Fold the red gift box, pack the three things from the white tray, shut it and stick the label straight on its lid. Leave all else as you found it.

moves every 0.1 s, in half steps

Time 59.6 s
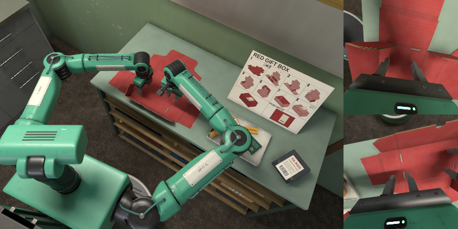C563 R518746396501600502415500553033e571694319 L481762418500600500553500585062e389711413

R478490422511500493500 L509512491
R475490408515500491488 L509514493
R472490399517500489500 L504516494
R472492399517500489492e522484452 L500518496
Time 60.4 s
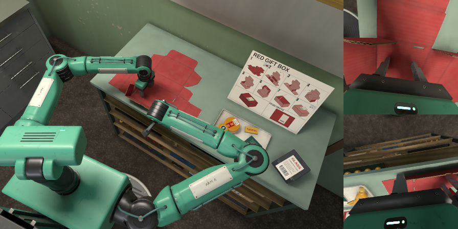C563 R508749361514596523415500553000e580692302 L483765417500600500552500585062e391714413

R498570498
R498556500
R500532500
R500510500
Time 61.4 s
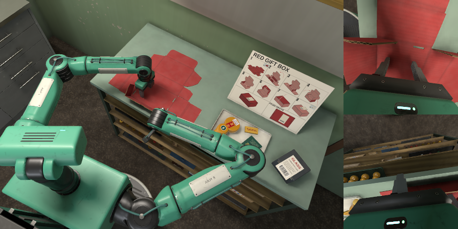C563 R508761361514596522415500553000e581699303 L483765417500600500552500585062e391714413

R500500502e498494502
hold
hold
R512500521
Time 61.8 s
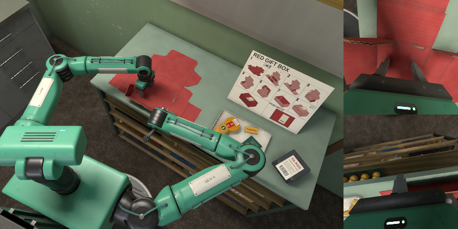C563 R508762361514596522415500553000e580698303 L483765417500600500552500585062e391714413

R525500542
R532500549
R532498549500500502500
R532498547500500504500
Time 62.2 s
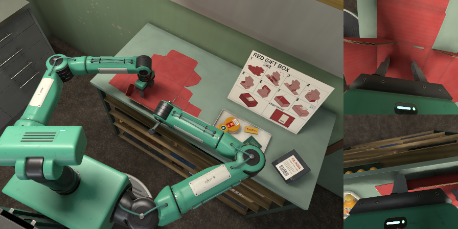C563 R515762371513597522415499553000e581700303 L483765417500600500552500585062e391714413

R530498547497498508500e504504494
R520498550497498518500e500508500
R510498557494498526500e497512508
R493498560490498529500e490520525
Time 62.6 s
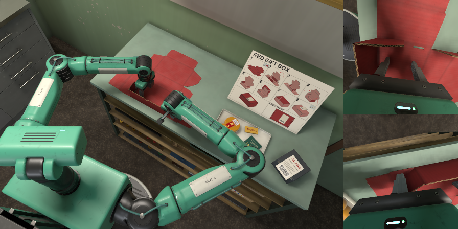C563 R519761380503598520415493552000e581701303 L483765417500600500552500585062e391714413

R479498559486498529500e485522537
R462498549486498525500e474518552
R447498540486500521500e470514556
R438500521491500511500e472510548
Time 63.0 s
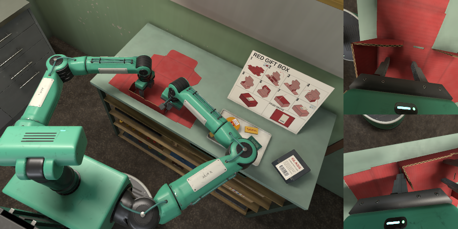C563 R512761393481598508417480552000e576705313 L483765417500600500552500585062e391714413

R440500503e477502536
R447500490e486500521
R463500485e493498510
R498498500
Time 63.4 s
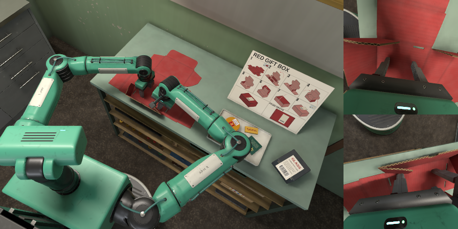C563 R501761392480598507417480552000e573705318 L483765417500600500552500585062e391714413

R534496521500500498500
R552492548497500490500
R559486569496500480500
R567486565494500477500e469476538
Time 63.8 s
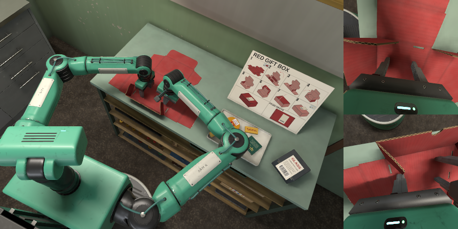C563 R511759401488599505416487553000e570703322 L483765417500600500552500585062e390714413

R583490547494500477500e478476524
R596492526493500481500e494486506
R599496512493500485500e505494492
R600500506495500488500e507496492
